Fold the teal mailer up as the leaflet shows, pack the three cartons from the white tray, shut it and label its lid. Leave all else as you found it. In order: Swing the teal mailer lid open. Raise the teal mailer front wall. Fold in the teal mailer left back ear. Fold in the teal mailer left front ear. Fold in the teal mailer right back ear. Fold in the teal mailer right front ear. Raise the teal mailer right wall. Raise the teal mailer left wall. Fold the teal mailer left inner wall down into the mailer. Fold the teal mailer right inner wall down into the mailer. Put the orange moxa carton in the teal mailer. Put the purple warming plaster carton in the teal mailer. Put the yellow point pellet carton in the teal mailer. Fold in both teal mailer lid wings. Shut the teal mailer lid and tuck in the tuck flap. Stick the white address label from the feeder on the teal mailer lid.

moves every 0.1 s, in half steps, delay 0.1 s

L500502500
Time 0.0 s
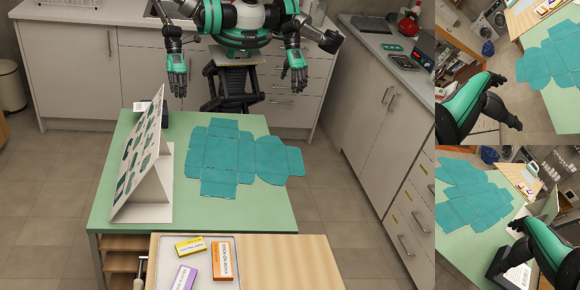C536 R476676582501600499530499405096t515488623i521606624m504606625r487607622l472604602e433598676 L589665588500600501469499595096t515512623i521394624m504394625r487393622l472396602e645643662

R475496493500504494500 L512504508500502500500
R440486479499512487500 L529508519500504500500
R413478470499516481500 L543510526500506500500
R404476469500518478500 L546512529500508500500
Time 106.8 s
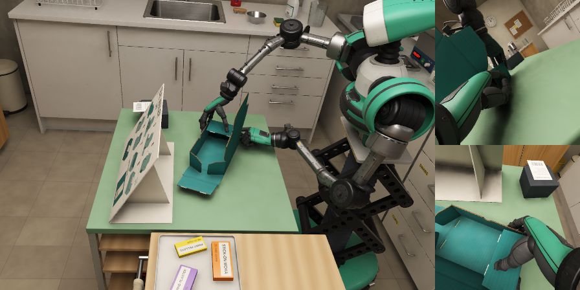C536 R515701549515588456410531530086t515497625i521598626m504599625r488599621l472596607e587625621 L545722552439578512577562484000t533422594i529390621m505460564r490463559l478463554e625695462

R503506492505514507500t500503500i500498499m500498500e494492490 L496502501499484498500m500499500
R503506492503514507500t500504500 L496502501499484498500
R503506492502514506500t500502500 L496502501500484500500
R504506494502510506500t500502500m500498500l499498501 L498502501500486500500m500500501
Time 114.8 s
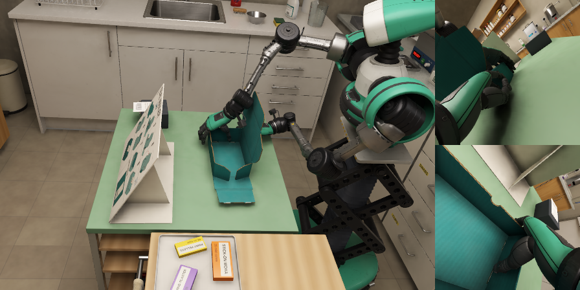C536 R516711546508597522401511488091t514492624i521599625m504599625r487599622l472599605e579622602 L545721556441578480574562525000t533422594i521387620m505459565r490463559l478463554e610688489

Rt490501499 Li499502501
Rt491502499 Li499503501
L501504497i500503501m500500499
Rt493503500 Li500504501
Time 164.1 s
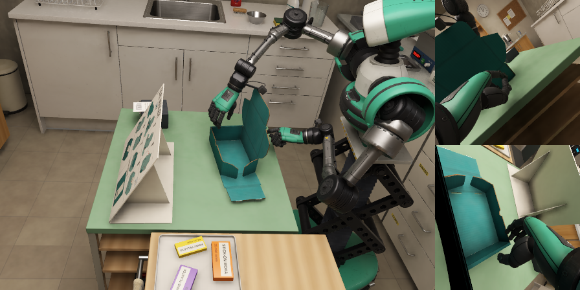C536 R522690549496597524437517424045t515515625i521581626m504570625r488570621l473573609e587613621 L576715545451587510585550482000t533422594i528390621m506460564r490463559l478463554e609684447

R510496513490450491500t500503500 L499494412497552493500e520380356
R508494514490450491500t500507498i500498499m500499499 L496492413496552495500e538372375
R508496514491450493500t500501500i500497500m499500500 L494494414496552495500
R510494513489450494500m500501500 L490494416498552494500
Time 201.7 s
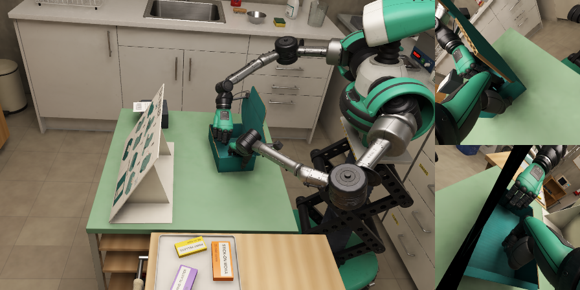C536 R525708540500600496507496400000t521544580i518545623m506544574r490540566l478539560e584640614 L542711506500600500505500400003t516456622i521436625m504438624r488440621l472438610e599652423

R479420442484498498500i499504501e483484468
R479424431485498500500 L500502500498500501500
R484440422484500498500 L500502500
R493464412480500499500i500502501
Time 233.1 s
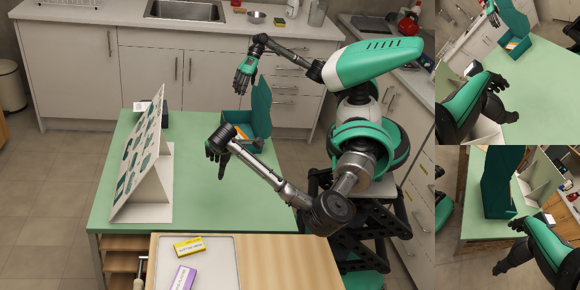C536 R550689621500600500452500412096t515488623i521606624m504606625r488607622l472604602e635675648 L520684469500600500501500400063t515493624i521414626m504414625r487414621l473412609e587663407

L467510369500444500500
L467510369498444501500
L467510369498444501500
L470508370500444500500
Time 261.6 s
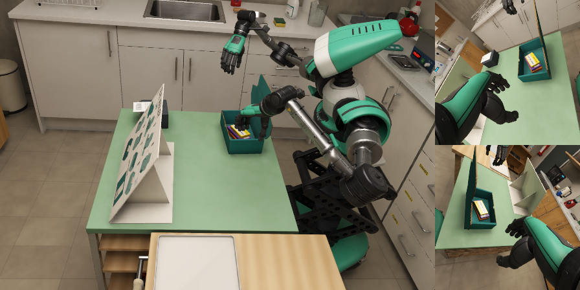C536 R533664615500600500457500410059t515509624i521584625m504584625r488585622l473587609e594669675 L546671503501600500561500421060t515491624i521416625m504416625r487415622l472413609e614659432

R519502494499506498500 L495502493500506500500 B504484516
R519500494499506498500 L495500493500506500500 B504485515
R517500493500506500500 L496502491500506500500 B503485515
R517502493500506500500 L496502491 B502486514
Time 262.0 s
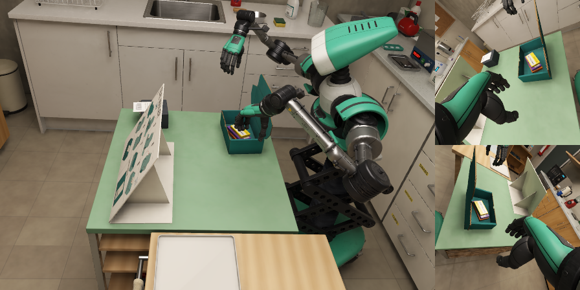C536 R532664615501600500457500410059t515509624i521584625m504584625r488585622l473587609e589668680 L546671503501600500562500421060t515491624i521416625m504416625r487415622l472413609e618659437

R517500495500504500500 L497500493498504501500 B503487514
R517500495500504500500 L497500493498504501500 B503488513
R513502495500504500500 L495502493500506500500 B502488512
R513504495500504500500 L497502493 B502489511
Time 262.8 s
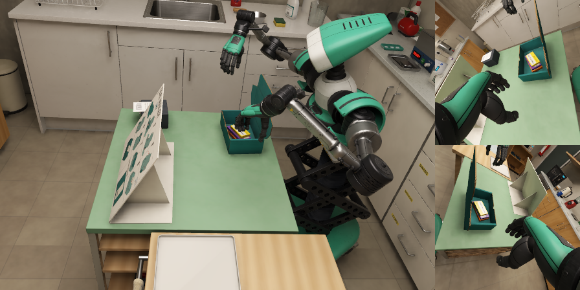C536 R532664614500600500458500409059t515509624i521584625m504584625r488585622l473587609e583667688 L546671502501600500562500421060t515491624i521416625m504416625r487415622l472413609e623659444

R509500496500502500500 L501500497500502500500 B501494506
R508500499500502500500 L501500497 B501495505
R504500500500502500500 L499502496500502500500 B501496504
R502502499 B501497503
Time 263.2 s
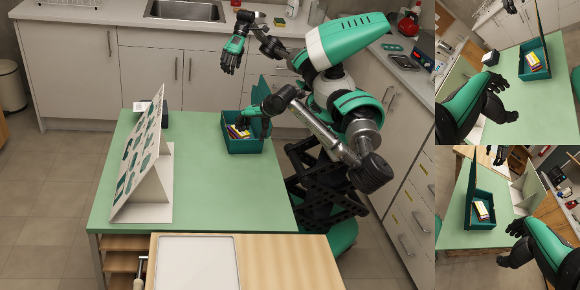C536 R532664614501600500458500409059t515509624i521584625m504584625r488585622l473587609e581667690 L546671502501600500562500422060t515491624i521416625m504416625r487415622l472413609e625659446

hold
R502502499
hold
hold
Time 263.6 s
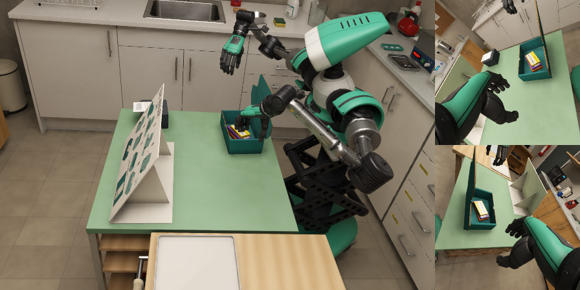C536 R532664614501600500458500409059t515509624i521584625m504584625r488585622l473587609e580667690 L546671502501600500562499422060t515491624i521416625m504416625r487415622l472413609e625659447

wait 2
R500504500 L500504500
Re510490504 Le506490500
R500504500e518478508 L500504500e512480502
Re525466509 Le516470502
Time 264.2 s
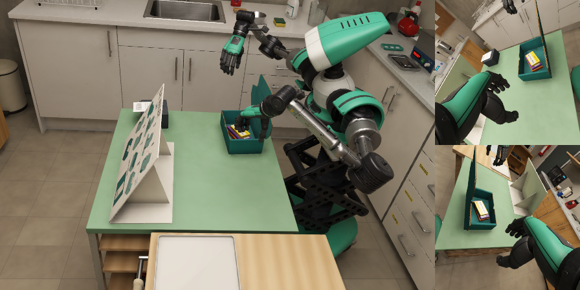C536 R532665614501600500458500409059t515509624i521584625m504584625r488585622l473587609e581666690 L546672502501600500562500422060t515491624i521416625m504416625r487415622l472413609e625659447

Re530462510 Le518466502
Re530458510 Le520460503
Re529458508 Le519460503
R502502499e526460507 Le516464502
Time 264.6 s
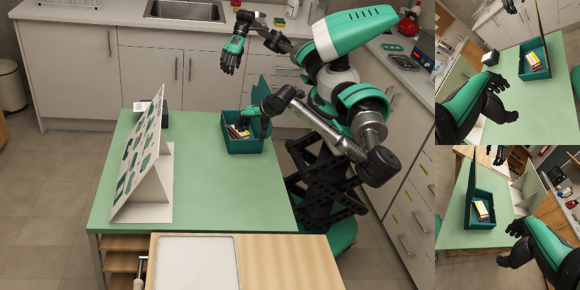C536 R532664614501600500458500409059t515509624i521584625m504584625r488585622l473587609e586659692 L546671502501600500562499422060t515491624i521416625m504416625r487415622l472413609e629652447

Re522462506 L500502500e514466503
R501502502e517470506 L500500500e510472503
R501500502e512478504 Le507480501
R500500500e507488501
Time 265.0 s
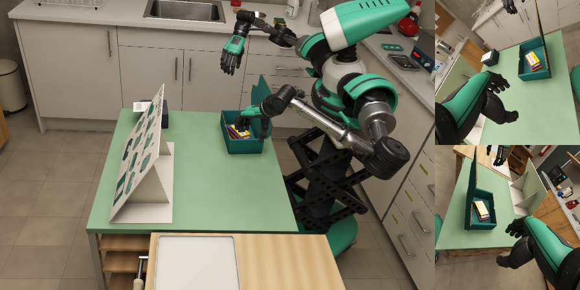C536 R532664614501600500458500409059t515509624i521584625m504584625r488585622l473587609e591651694 L546671502501600500562499422060t515491624i521416625m504416625r487415622l472413609e631645448

hold
hold
hold
hold
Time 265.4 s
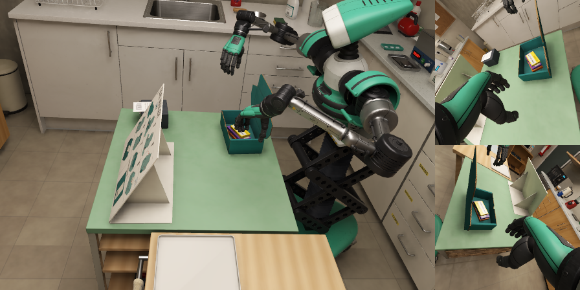C536 R532664614501600500458500409059t515509624i521584625m504584625r488585622l473587609e592650694 L546671502501600500562499422060t515491624i521416625m504416625r487415622l472413609e632643448

R504500499500502500500i500499500m500499500 L503498503500498500500t500498500i500501500m500501500l500501500
R521496483504518494500t500506500i500494500m500494500r500494500l500494500 L517492521498484494500t500493500i500506500m500506500r500506500l500507500
R541492467506536489500t500511500i500488500m500488500r500489500l500489500 L529486540498468490500t500488500i500512500m500512500r500512500l500513500
R550490458507546486500t500511500i500488500m500488500r500488500l500489500 L538482552497460488500t500488500i500512500m500512500r500512500l500513500
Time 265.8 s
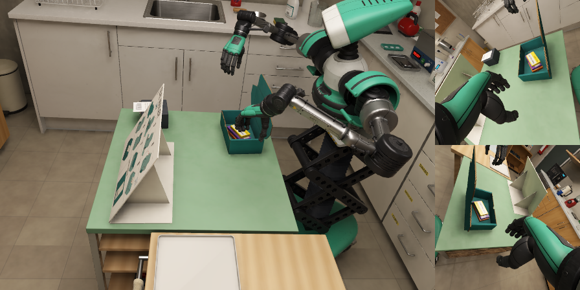C536 R533664613502600501454502411057t515511625i521582625m504582625r488584622l473585609e591650694 L547671504502600500565498424056t515489624i521418625m504417625r487417622l472416609e632643448

R552490458507548486500t500510500i500488500m500488500r500488499l500489500 L540482553497458488500t500490500i500512500m500512500r500513499l500512500
R551490456509546486500t500510500i500495500m500495500r500494499l500491500 L539482554497458486500t500491500i500505500m500505500r500506499l500505500
R549490457509546484500t500505500i500494500m500494500r500494500l500495500 L536484552497458486500t500497500i500506500m500506500r500506500l500504500
R548490457509546484500t500504500m500497500r500496500l500497500 L536484552497460486500t500497500i500503500
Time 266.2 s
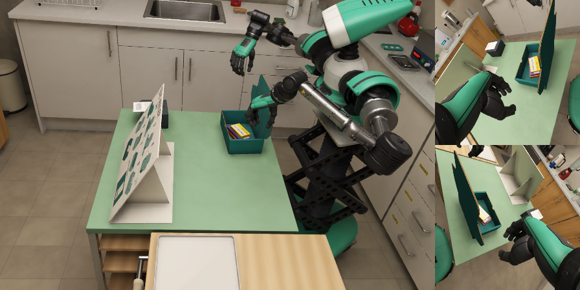C536 R545662604513599504429512431029t515524625i521568626m504568626r488569621l472570609e584650689 L555667514511599499584490446028t515475624i521432626m504432626r487432621l472431609e630641448

R546490460507544486500t500502499i500498499m500498499r500496500 L539484554497460486500t500498499m500502499
R533494474505528491500t501509498i500495499m500497499 L540482553497458486500t501491498i500505499m500503499
Rt500502500i500499500m500499500 L536484548497460488500t500499500i500501500m500501500
Rt500504499i500497500m500499500 L523490532499474492500t500496499i500503499m500502500
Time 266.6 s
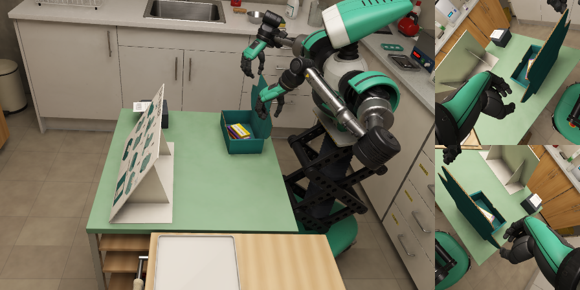C536 R553660597522597504414522453021t515528624i521564625m504565625r488565621l472567609e574650681 L562664524519598501593482469021t515472624i521436626m504435625r487435622l472433609e622638451

Rt499497501i500502501m500501501 Lt499503501i500498500m500499500
Rm500501500 Lm500499500
Ri500502500 Lt500502501
R500506500 L500506500
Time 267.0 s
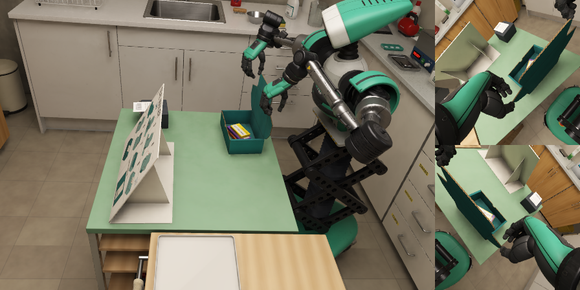C536 R554660597523597504414523455018t515530624i521563626m504564625r488565621l472567609e573650680 L566662529523597504596477484019t515470624i521437625m504436625r487435622l472433609e617637452

R501530497 L500530504
R503556497 L500556504
R503566497 L501566502
R502562499 L500560500
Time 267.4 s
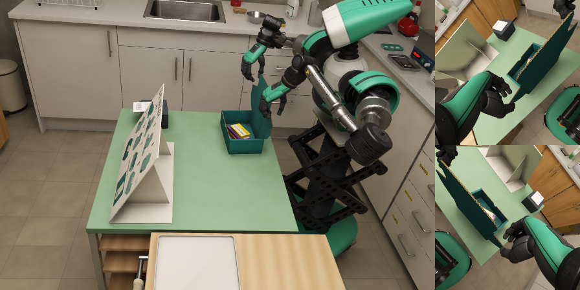C536 R554665596523597504414523455020t515529624i521564625m504564625r488565621l472567609e575652682 L566667530524597504596477484019t515470624i521436625m504436625r487435622l472433609e618639452

R500556500 L500556500e513512495
R500552500500498500500 L500554500502504499500
R499534498494482500500 L499534503505520502500
R500514496490462502500 L499512503509538505500
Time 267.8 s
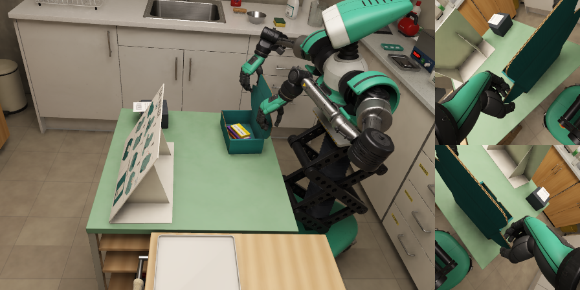C536 R554677596524597504414523454020t515529624i521564625m504564625r488565621l472567609e579655685 L566679530524597504596477483019t515470624i521436625m504436625r487435622l472433609e620642451

R500500496488452503500e526490522 L499500503511548506500
R499498498487450501500 L499500503510550504500
R499500498487450501500 L497500503510550504500
R499500496487450501500 L495498504510550504500
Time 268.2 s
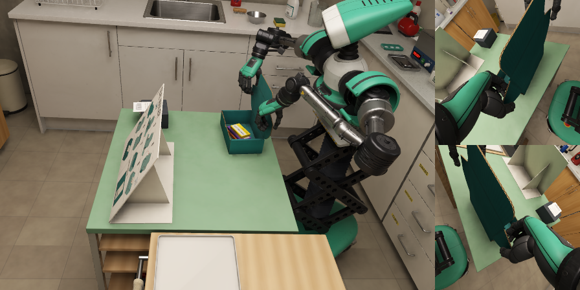C536 R554679595522598504432518429020t515529624i521564625m504564625r488565621l472567609e584654688 L566681530522597503587482453019t515470624i521436625m504436625r487435622l472433609e625644449

R496500495487450501500 L494498502512550504500
R492498497488450498500 L493500503512550502500
R490500496488450498500 L490500502512550502500
R490500496488450498500 L490500502512550502500t499500500e479506506
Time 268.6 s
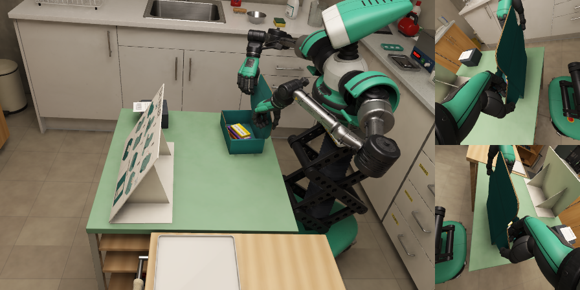C536 R553678595520598503461511409020t515529625i521564625m504564625r488565621l472567609e584656688 L564680531521598503565489425020t516471624i521435625m504436625r487435622l472433609e625646450

R489500494488450498500 L490500502512550502500
R491500493488450498500 L488500503510550503500i500501500
R490500491488450498500t498502499 L487500505509552501500t497499499
R489500489488450498500 L488500507511552500500
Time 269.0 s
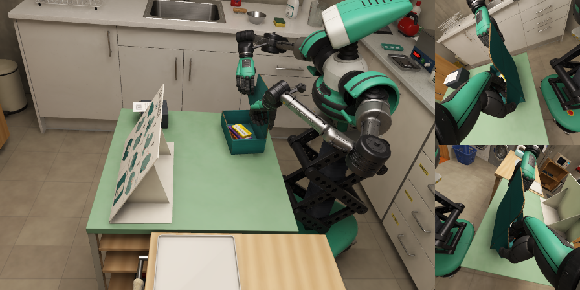C536 R551678593520598503496504400022t517528625i521565625m504564625r488565621l472567609e579660683 L562680531520598503535496406021t517472625i521435625m504436625r487435622l472433609e619648452

R488500485490450497500 L485500512511550500500t496498499i500502500
R489500483490452497500t497503499 L484500513510546503500
R493500488493468499500i501499500 L488500509507530501500t496497500
Rr500499500l500498500
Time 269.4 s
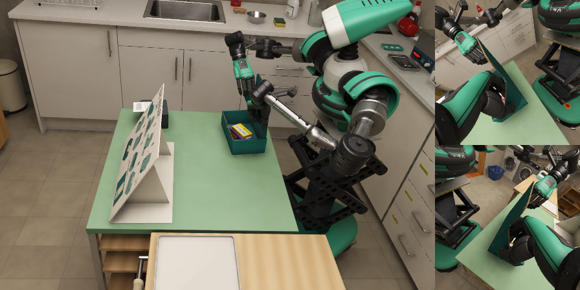C536 R548678591521598503530496405022t516527624i521565625m504564625r488565621l472567609e572665674 L559680533520598503501503400022t515473624i521436626m504436625r487435622l472433609e609651457

Rt500507499i500497500m500499500r500495500l500495500 L501500502500502500500t498495499i501500500
Rt500509498i499496499 Lt498495499
Lt499494499
Rt500506499m500499500r500498500l500498500
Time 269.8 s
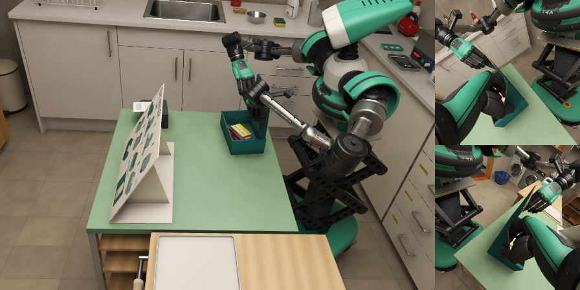C536 R548678590521598503535495407020t516529624i521564626m504564625r488561621l472563609e571665673 L559679534521598503495505400022t514473625i521436626m504436625r487435622l472433609e607652458

R500502500500496500500t500509498i500496499m500498499 L500502500500504500500t501497499m500504500r500506500l500505500
R498502501498492501500t500515496i500492498m500496499 L501500497503510501500t501499500
R496500501498488501500t500518494i500490497m500496498 L499500498503514501500m500505501r500506500l500505500
R496500500497486499500i500489497m500496499r500499500l500499500 L496502500503514501500m500505500r500506500l500505500
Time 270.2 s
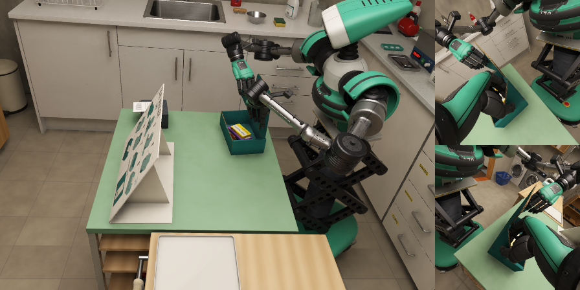C536 R548678590521598503538495407014t517533624i520563625m504561624r488559621l472561609e571666672 L559679534520598503492505400020t515472625i522435626m504439625r487440622l472437609e607652458

R494502496497488499500t499513496i500487496r500498500l500498500 L490502502502510499500m500505500r500506500l500505500e485496510
R493502492t498511497 L489502504502506499500m500506499r500506499l500505500
R492500490i500487496m500499500 L490502506500502500500m500505500l500505500
R494502485501502502500t498511496i500487496m500498500r500498500l500498500 L492502512498498501500t498496499m500503500r501500500
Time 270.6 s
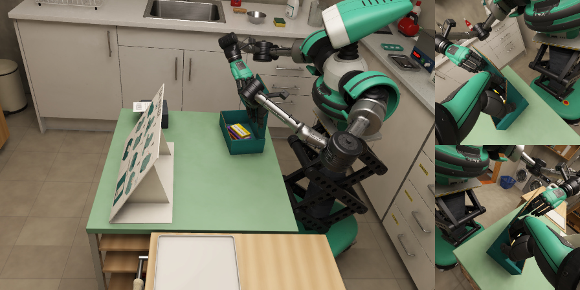C536 R547678589521598503544493410006t518538623i520561625m504558623r488557621l472559609e569666670 L557679534521598504485507401018t517472625i521434626m504445625r487447622l472443609e604652460

R495502483501504502500t499512496 L491502516498496501500t499489497i499506498m500500499r500498500l501500500
R499500481502504499500t500513496m500498500r500498500 L492502518500496500500t500481494i499509497m501501498l500499500
R500500485t501510497i500494498l501499500 L495500515500496500500t501477493i499510497m501502498
R501500491500502500500t502510496i500494498 L497500510t501483494
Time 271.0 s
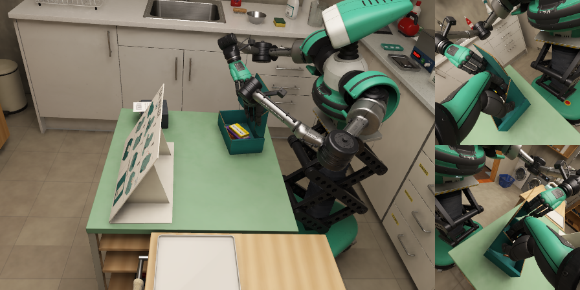C536 R545678587520598503542494410001t515539622i521555624m504556623r488555621l472557609e567666667 L555680536520598503487506401010t516469624i521439625m504447624r488447621l473445609e602652461

Rt502508497 Lt500491497m500502500r500501500
Rt501506498i499494498m500499500r500498500l500498500 Lt500495499l500501500
R502502499 Li500505499
Rt501503500i499495499m500500501 Lt500493498m500503499r500502500l500502500
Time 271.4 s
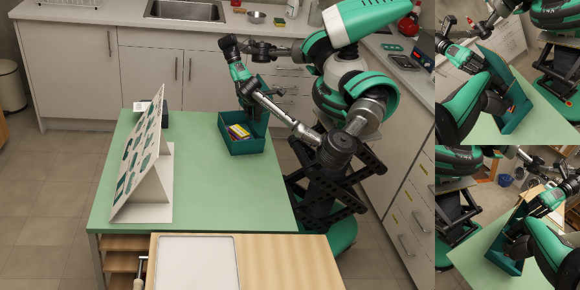C536 R545678585521598503541494409000t515541622i521555624m504555624r488554621l473556610e567666667 L555680538520598503488506401000t516460622i521443624m505449624r487447621l472445609e601652462

Rt501501500i500497499 Lm500503499l500502500
Rt502503500i500496499r500499500l500499500 Lt501491497i500505498m500503499r500502500
Rt502506498m500499500 Ll500501500
Rt502509497i500495498 Lm500503499
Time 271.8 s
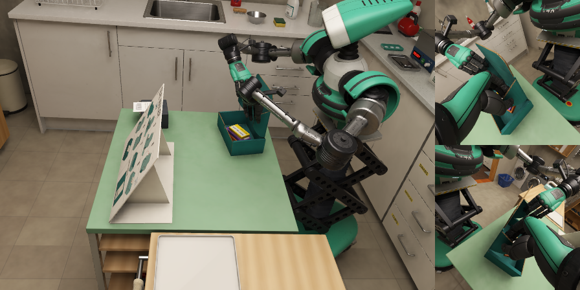C536 R546678585521598503541494409001t515539624i521555624m504555624r488553621l472555609e567666667 L555680538520598503488506401000t516461623i521444624m504450624r487449621l472447609e601652462

R499502498t501511496i499494498m500498499 L498502501499500498500t500491497i500505499
R493506492501500493500t501512496i499493497 L493506503502500495500
R487510488503500486500t501505498i499496498m500501500 L484510504503500490500l500501500
R478512487505500481500t501507498i500495498m500500499 L477516501503500486500t500490497m500504499r500501500
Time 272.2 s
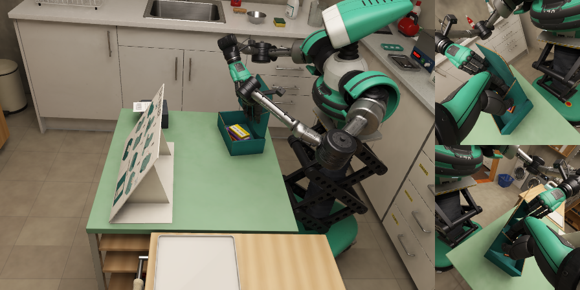C536 R545678585522597503541494409000t516540623i521554624m504554624r488552621l472554609e566666666 L554680538522598504489506401000t516461623i521444624m504450624r487450621l472447609e601652462

R474514489506500478500t502510497i500494498m500499500 L473518496504498483500t501488496i499505498m500504498
R472516490507502475500t502512496 L474522493505498481500t501486495i499506498m500505497
R475518491507504475500t502514495i500493498m500498500r500497499 L475524493503498481500t501484494m501506497
R475520491508504477500t502515494i500493497m500498499 L476526494503498481500t501485494m501506497
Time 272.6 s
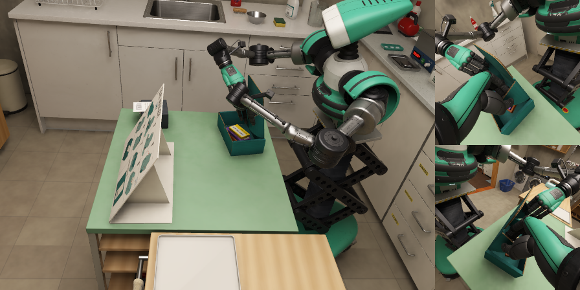C536 R541680583537593507540491409000t516540623i521553624m504554624r488553622l472554609e563667659 L550683537533594507490511401000t516461623i521445624m504450625r487450621l472448609e596654466

R475522493508504477500t502516494i499492497m500497499l500499500 L479526496503496481500t501484494i500507497m501507497r500501500l500501500
R477524492510504477500r501496498 L479530496503494481500t501485494
R477526492510504477500e485496467 L481530495502494482500m500508496
R479526491511504478500e487496468 L483532496501496480500e482508520
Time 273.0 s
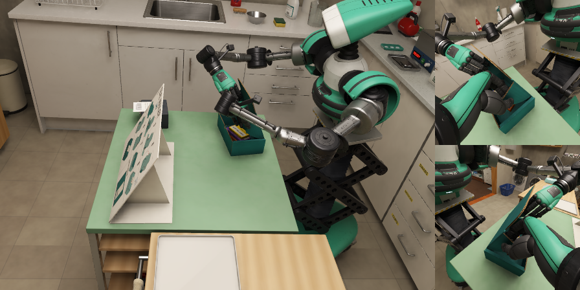C536 R536683582552585511536491407000t516540623i521553624m504553624r487552622l472553610e560667651 L546687536545589511495514401000t516460623i521446624m504449625r487451621l472449609e593657471

R482526492511506478500t503516494e489498468 L485532495501496480500
R483526494511506478500r500497499 L486532497500494483500
R485524495510506481500 L488532498500494483500
R491516495i500493497m500497498 L493522499
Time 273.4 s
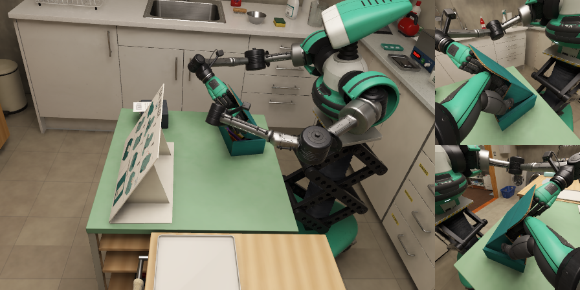C536 R532687581565574515531492405000t516539624i520553624m504553624r488551621l472553609e557667644 L543692535556582513500516401000t517460623i521446624m503450625r487451621l472449609e589659475

L496512500499498496500i499505499m502509495
R501500497500500500500r501496498
R501500497 L501504502
Lt499485494i500505498
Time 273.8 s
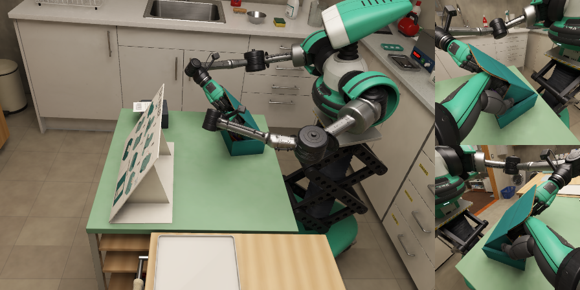C536 R532689580569571516529493405000t516539624i521552624m504552624r487551622l472553609e557667642 L542694535560579514503516401000t517460623i520447624m505449625r487451621l472449609e588660477

Rt501512496i500496498m501498499r500498499
Rt500504499i500499500m500499500r500499500
Rt500499500i500501500m500501500r500501500l500501500
Rt500499500i500501500m499502500r500502500l500502500
Rt500499500i500502500m500503500r500503500l500503500
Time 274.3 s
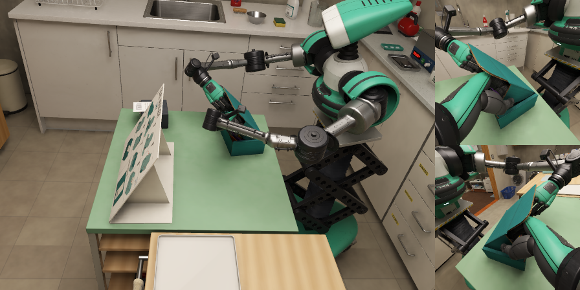C536 R531689580569571516529493405001t516537624i521553624m504553624r488551622l472553609e557667641 L542694535560579514503515401000t517461623i521447624m505449625r487451621l472449609e588660477

Rt500499499i500503500m500503500r500503500l500503500
Rt500495499i500507500m500507500r500508500l500508500 Lt498485494i500504498m500510494
Rt499489499i500513501m500513501r500516500l499513500
Rt499482499i500518501m500513501r500520500l499518500
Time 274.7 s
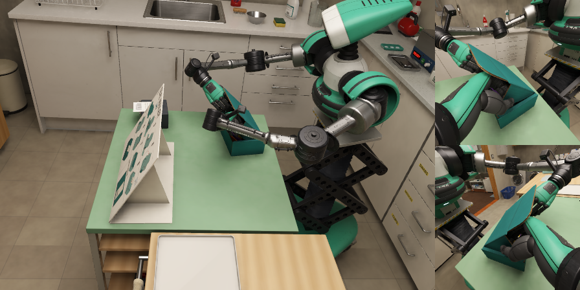C536 R531689580569571516529493405009t516533624i521556624m504557624r488556621l472558609e557667641 L542694535560579514503515401000t517461623i521447624m506450625r487451621l472449609e588660477

Rt499479499i500519501m500515501r500520500l499515501
Rt500482500i500519500m500516501r500513500l500520500
Rt500485501i500518500m500517501r500515500l501515499
Rt500485501i500518500m501519501r500517500l502514496
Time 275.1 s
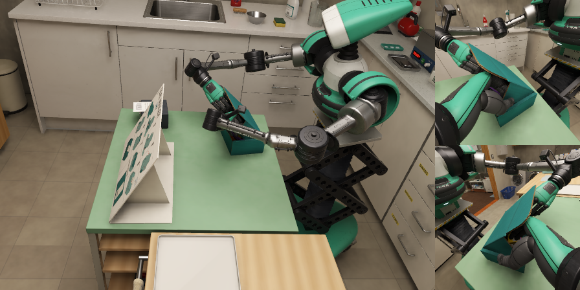C536 R532689580569571516529493405047t515513623i521577625m503573625r488578622l471577610e557667641 L542694535560579514503515401000t518460623i521446624m507450625r487451621l472449609e588660477

Rt500488501i500514501m500521500r500519500l501513494
Rt500486499i500514499m500518500r500516500l500512495
Rm500511499r500510500
Rl499507497 Lt497486495m498510494
